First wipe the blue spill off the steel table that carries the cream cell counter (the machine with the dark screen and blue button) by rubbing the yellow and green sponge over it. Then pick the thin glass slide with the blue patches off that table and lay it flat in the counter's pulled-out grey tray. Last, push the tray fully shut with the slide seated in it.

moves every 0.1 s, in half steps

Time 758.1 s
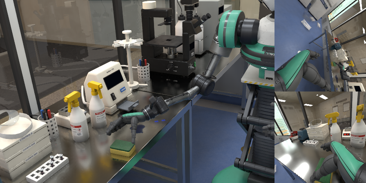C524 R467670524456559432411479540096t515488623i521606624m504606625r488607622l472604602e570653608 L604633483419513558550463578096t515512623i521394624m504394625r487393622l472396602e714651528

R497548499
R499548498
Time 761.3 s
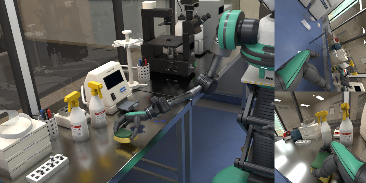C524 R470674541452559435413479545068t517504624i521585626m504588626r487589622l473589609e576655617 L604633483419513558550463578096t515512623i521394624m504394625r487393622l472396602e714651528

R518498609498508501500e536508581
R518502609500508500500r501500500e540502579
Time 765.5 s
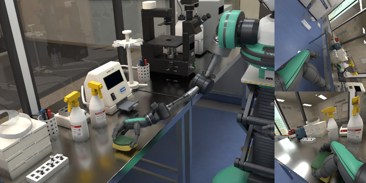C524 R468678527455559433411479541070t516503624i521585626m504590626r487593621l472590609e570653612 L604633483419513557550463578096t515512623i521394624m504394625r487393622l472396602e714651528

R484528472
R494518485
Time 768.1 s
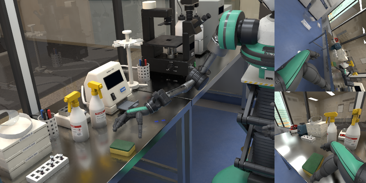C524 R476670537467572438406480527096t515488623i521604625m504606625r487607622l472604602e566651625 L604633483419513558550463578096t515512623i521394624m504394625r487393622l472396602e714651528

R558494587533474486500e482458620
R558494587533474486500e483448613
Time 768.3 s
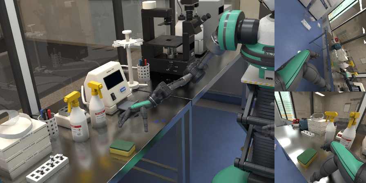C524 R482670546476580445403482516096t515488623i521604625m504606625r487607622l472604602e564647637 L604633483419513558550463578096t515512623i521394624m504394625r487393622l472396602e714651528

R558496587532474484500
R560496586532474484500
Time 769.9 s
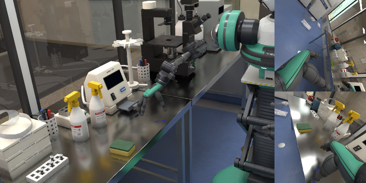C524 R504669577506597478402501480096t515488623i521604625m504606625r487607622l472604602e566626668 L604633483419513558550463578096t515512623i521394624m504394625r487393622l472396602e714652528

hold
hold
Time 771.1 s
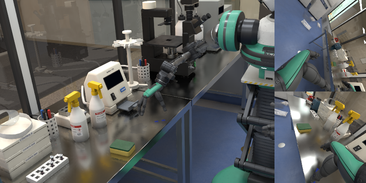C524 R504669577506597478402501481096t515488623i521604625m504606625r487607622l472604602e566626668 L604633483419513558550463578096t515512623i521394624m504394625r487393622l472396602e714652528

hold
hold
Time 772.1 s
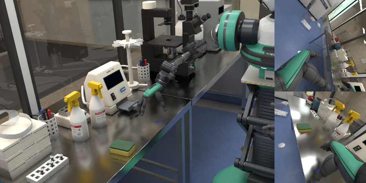C524 R504669577506597478402501481096t515488623i521604625m504606625r487607622l472604602e566626668 L604633483419513558550463578096t515512623i521394624m504394625r487393622l472396602e714652528

hold
hold
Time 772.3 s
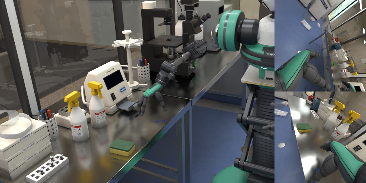C524 R504669577506597478402501481096t515488623i521604625m504606625r487607622l472604602e566626668 L604633483419513558550463578096t515512623i521394624m504394625r487393622l472396602e714652528

hold
hold
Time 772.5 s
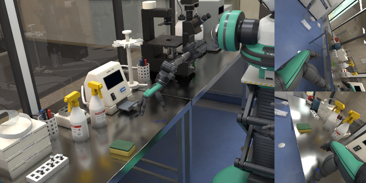C524 R504669577506597478402501481096t515488623i521604625m504606625r487607622l472604602e566626668 L604633483419513558550463578096t515512623i521394624m504394625r487393622l472396602e714652528

hold
hold
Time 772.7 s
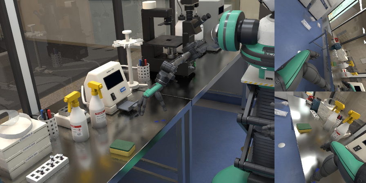C524 R504669577506597478402501481096t515488623i521604625m504606625r487607622l472604602e566626668 L604633483419513558550463578096t515512623i521394624m504394625r487393622l472396602e714652528

hold
hold
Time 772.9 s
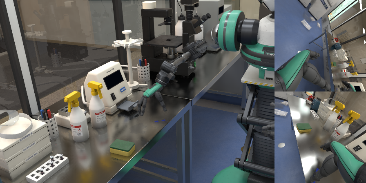C524 R504669577506597478402501481096t515488623i521604625m504606625r487607622l472604602e566626668 L604633483419513558550463578096t515512623i521394624m504394625r487393622l472396602e714652528

hold
hold
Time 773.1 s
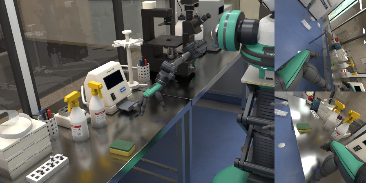C524 R504669577506597478402501481096t515488623i521604625m504606625r487607622l472604602e566626668 L604633483419513558550463578096t515512623i521394624m504394625r487393622l472396602e714652528

hold
hold
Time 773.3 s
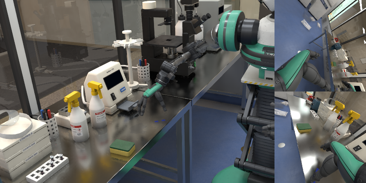C524 R504669577506597478402501481096t515488623i521604625m504606625r487607622l472604602e566626668 L604633483419513558550463578096t515512623i521394624m504394625r487393622l472396602e714652528

hold
hold
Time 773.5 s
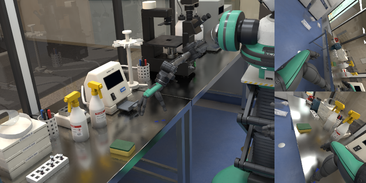C524 R504669577506597478402501481096t515488623i521604625m504606625r487607622l472604602e566626668 L604633483419513558550463578096t515512623i521394624m504394625r487393622l472396602e714652528

hold
hold
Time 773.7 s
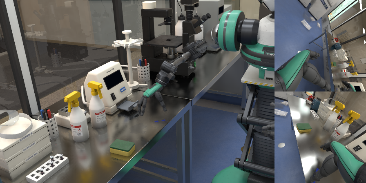C524 R504669577506597478402501481096t515488623i521604625m504606625r487607622l472604602e566626668 L604633483419513558550463578096t515512623i521394624m504394625r487393622l472396602e714652528

hold
hold
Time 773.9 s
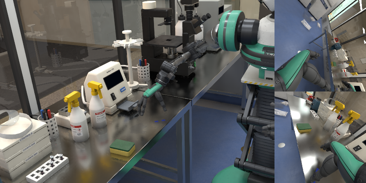C524 R504669577506597478402501481096t515488623i521604625m504606625r487607622l472604602e566626668 L604633483419513558550463578096t515512623i521394624m504394625r487393622l472396602e714652528

Ri499502499m500495500r500499500
Ri497502499m500472496r500481501l500495503
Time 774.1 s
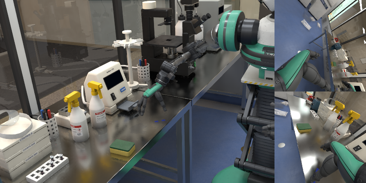C524 R504669577506597478402501481096t515488623i521603625m504603625r487606622l472604602e566626668 L604633483419513558550463578096t515512623i521394624m504394625r487393622l472396602e714652528

Ri495502499m501446477r501450489l502469506
Rm502446460r502436460l507440489
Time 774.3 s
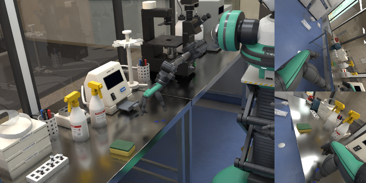C524 R504669577506597478402501481082t515488623i517604624m504565613r488572619l473585609e566626668 L604633483419513558550463578096t515512623i521394624m504394625r487393622l472396602e714652528

Ri497502499m502467455r502455448l507441461
Rm502489470r501482459l503466454
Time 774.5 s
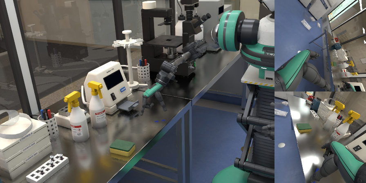C524 R504669577506597478402501481072t515488623i516606624m506545582r489540579l478539582e566626668 L604633483419513558550463578096t515512623i521394624m504394625r487393622l472396602e714652528

Rm501499488r501498483l501493468
Rm500499496l500503489
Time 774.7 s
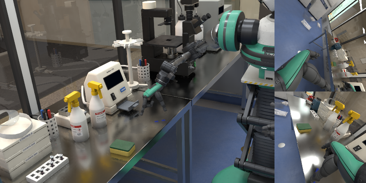C524 R504669577506597478402501481072t515488623i515605624m506544576r490540570l478538563e566626668 L604633483419513558550463578096t515512623i521394624m504394625r487393622l472396602e714652528

R501500502t501507502i500498501r501500495l501501495
R508506509t501513502i500493502
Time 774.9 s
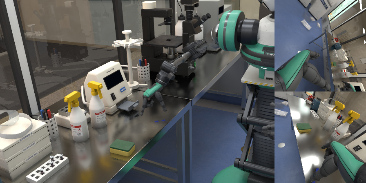C524 R505669577506597478402501480069t515491624i515604624m506544574r490540568l479539561e567626668 L604633483419513558550463578096t515512623i521394624m504394625r487393622l472396602e714652528

R516514521t501515500i500489501
R521520529t500512497i500488501
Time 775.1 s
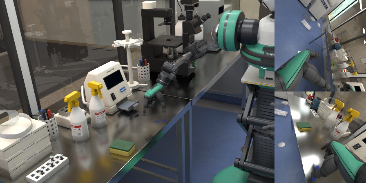C524 R507671580506597478402501481053t516502624i515596626m506544574r490540566l479539559e569626670 L604633483419513558550463578096t515512623i521394624m504394625r487393622l472396602e714652528

R522522531t499509492i499489495
R519524526i499489489
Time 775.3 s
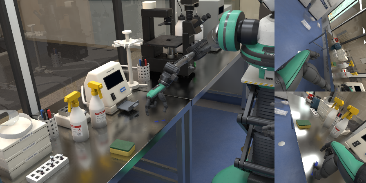C524 R509673583506597478402501480044t515507620i515588623m506544574r490540566l479539559e574627672 L604633483419513558550463578096t515512623i521394624m504394625r487393622l472396602e714652528

R515526523t500503495i500494493
R512524516t500502497
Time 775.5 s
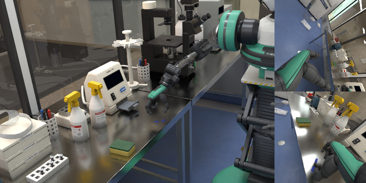C524 R510676585505597478402501481040t515509617i515584617m506544574r490540566l479539559e577627673 L604633483419513558550463578096t515512623i521394624m504394625r487393622l472396602e714652528

R509522511t500505497i500498502m500500498r500500499l500501499
R506522506t500501497i500499497m501500500r499500500l500501500
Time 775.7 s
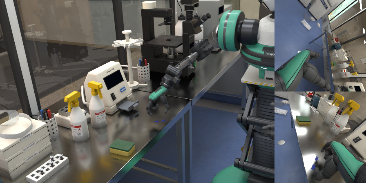C524 R511678586505597478402501480037t515512615i515583618m506544573r490540565l479539559e579628674 L604633483419513558550463578096t515512623i521394624m504394625r487393622l472396602e714652528

R502522503t500502499i500497499
R500514500t500501500m500500498r500501498l500500498
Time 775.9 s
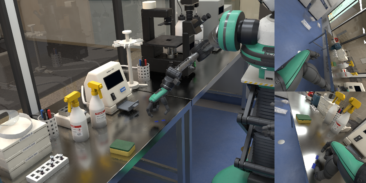C524 R511680586506597478402501481036t515512614i515582616m507543574r490540566l479540559e579628673 L604633483419513558550463578096t515512623i521394624m504394625r487393622l472396602e714652528

Rt500499500i500501499m500500501r500500501l500499501
Rr500500501
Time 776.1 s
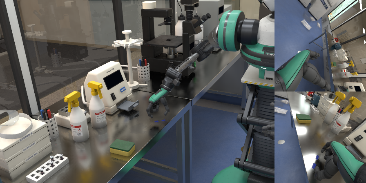C524 R511681586506597478402501481036t515512614i515582616m506543573r490540565l479539559e579628673 L604633483419513558550463578096t515512623i521394624m504394625r487393622l472396602e714652528

Rm500500502
R502500499t500497502i500503503
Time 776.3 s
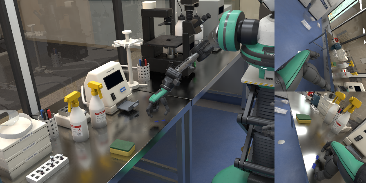C524 R511681586506597478402501481038t515511614i515583615m506543574r490540566l479539560e579628673 L604633483419513558550463578096t515512623i521394624m504394625r487393622l472396602e714652528

R503508498t500496505i500504505e496498497
R504516495e496500497
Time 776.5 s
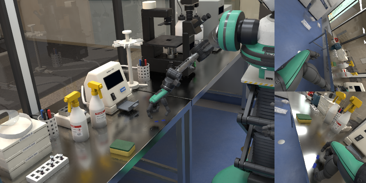C524 R511682586506597478402501481043t515508617i515587619m506543575r490540566l478539560e579628673 L604633483419513558550463578096t515512623i521394624m504394625r487393622l472396602e714651528

R504518495t500499503
R503518496500502500500t500500501
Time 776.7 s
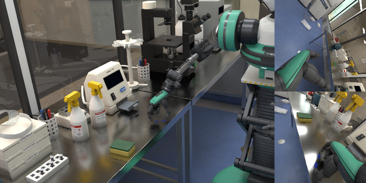C524 R512684585506597478402501481043t515507619i515587620m506543575r490540566l478539560e579629673 L604633483419513558550463578096t515512623i521394624m504394625r487393622l472396602e714651528

R502516499
R500514500
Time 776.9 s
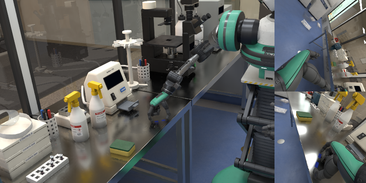C524 R512685585505597478402501481043t515507619i515587620m506543575r490540566l478539560e579629672 L604633483419513558550463578096t515512623i521394624m504394625r487393622l472396602e714651528

R500508500
R500506500
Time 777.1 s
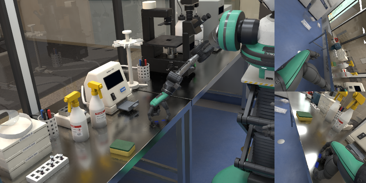C524 R512685585505597478402501481043t515507619i515587620m506543575r490540566l478539560e579630672 L604633483419513558550463578096t515512623i521394624m504394625r487393622l472396602e714651528

hold
hold
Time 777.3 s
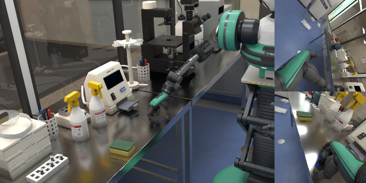C524 R512685585506597478402501481044t515507619i515587620m506543575r490540566l478539560e579630672 L604633483419513558550463578096t515512623i521394624m504394625r487393622l472396602e714651528

Rt500504494i500495493
R500508500t500504498i500497500r500500499l500500499
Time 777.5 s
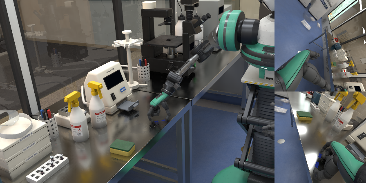C524 R512686585506597478402502481041t515509617i515585617m506543575r490540566l478539560e579630672 L604633483419513558550463578096t515512623i521394624m504394625r487393622l472396602e714651528

R500508500t500507500i500494500m500500497r500500497l501501498
Rt500506501i501493501l501500497
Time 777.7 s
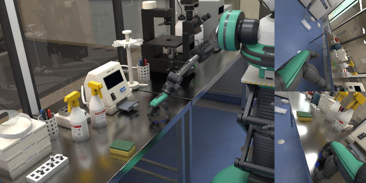C524 R512686585505597478402501481040t515509617i515585619m506544573r490540565l479539559e579630672 L604633483419513558550463578096t515512623i521394624m504394625r487393622l472396602e714651528

R501508502t500506499m500500497r500500497l501501497
Rm500500497r500500497
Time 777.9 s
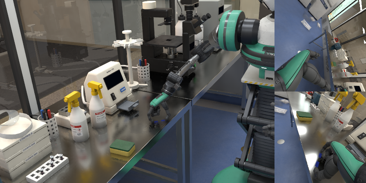C524 R512686585505597478402501481040t515509617i515585618m506544571r490540563l479539557e580630672 L604633483419513558550463578096t515512623i521394624m504394625r487393622l472396602e714651528

R501506502m500500497r500500497l501500498
R501502502i500494499m500500497r500500497l500500498
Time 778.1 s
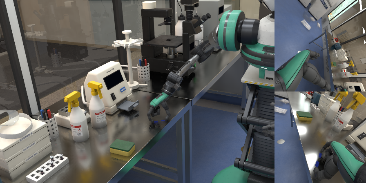C524 R512686585505597478402501481040t516510617i515585618m506544569r490540561l479540556e580630672 L604633483419513558550463578096t515512623i521394624m504394625r487393622l472396602e714651528

R501496502m500500497r500500497l500500498
R501490502
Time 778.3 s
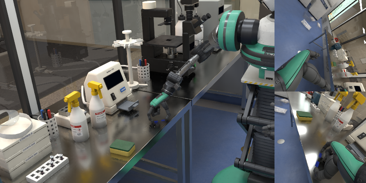C524 R512686585505597478402501481040t515510617i515585618m506544568r490540560l479540554e580630672 L604633483419513558550463578096t515512623i521394624m504394625r487393622l472396602e714651528

R500480500m500500497r500501498l500501498
R500474500
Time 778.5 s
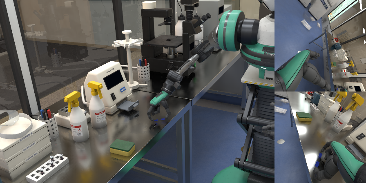C524 R512683585505597478402501481040t515510617i515585618m506544566r490540559l478540553e580629672 L604633483419513558550463578096t515512623i521394624m504394625r487393622l472396602e714651528

R500468500
R500468500m500501499r500501499l500501499
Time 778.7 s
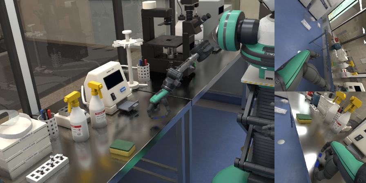C524 R512680585505597478402501481040t515509617i515585618m506544565r490541558l478541553e579629673 L604633483419513558550463578096t515512623i521394624m504394625r487393622l472396602e714651528

R500478500
hold
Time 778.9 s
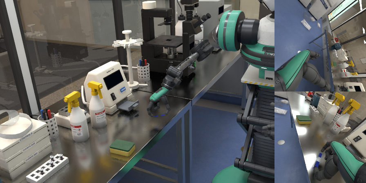C524 R512678585505597478402501481041t515509617i515585618m506545565r490541558l478541552e579628673 L604633483419513558550463578096t515512623i521394624m504394625r487393622l472396602e714651528

hold
hold
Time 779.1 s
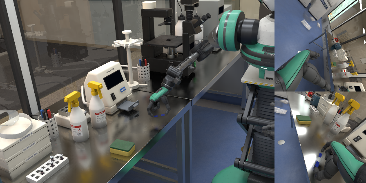C524 R512678585505597478402501481041t515509617i515585618m506545565r490541558l478541552e579628673 L604633483419513558550463578096t515512623i521394624m504394625r487393622l472396602e714651528

R495494503500510500500
R491486508500522500500e501510493
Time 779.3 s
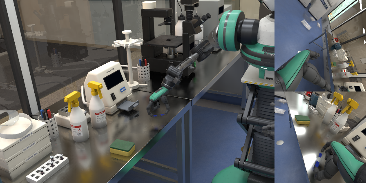C524 R511678586504597478401501486041t515509617i515585618m506545565r490541558l478541552e579629673 L604633483419513558550463578096t515512623i521394624m504394625r487393622l472396602e714651528

R488480511500534500500e500516488
R486476517500542500500e499522482
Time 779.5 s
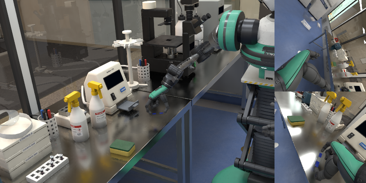C524 R510675587501597477400501499041t515509617i515585618m506545565r490541558l478541552e579630672 L604633483419513558550463578096t515512623i521394624m504394625r487393622l472396602e714651528

R481478520500548500500e496526477
R480480521502550499500
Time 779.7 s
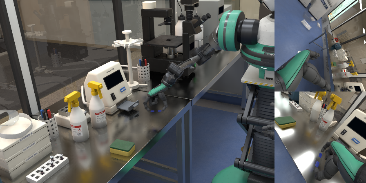C524 R508673589497597477401501517041t515509617i515585618m506545565r490541558l478541552e579633670 L604633483419513558550463578096t515512623i521394624m504394625r487393622l472396602e714652528

R478484522502552499500
R477488524502552499500
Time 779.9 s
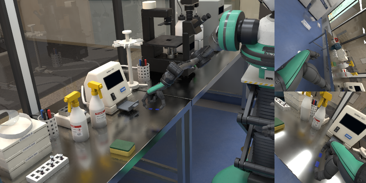C524 R505672592493597478406501535041t515509617i515585618m506545565r490541558l478541552e578636666 L604633483419513558550463578096t515512623i521394624m504394625r487393622l472396602e714651528

R476494527500552500500
R474498528500552500500e479518466
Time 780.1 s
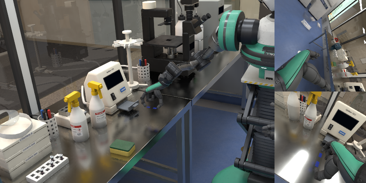C524 R502671595489597480415502552041t515509617i515585618m506545565r490541558l478541552e577639663 L604633483419513558550463578096t515512623i521394624m504394625r487393622l472396602e714651528

R474498528502552499500e474516466
R474498528502552499500e472516463
